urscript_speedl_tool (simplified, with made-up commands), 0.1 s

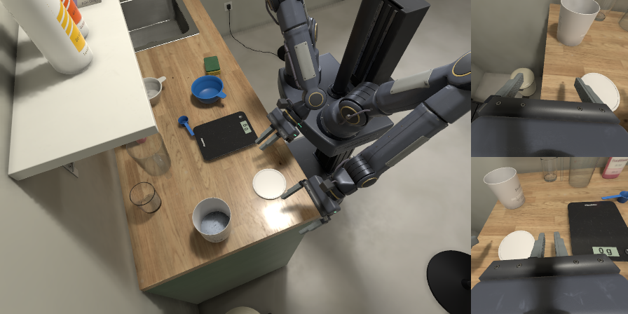R 40 759 507, -74 55 -38, -45 1 89, 18. L 127 782 270, -75 60 -29, -36 0 93, 106. Camera 851, -5 85 52, 100 6 0

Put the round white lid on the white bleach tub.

right: speedl(in_tool([-0.084, -0.022, 0.102, -0.10, 0.10, 0.08]), a=5)
right: rq_move(213)
left: speedl(in_tool([-0.036, 0.002, 0.053, 0.00, 0.00, 0.00]), a=5)
left: rq_move(9)
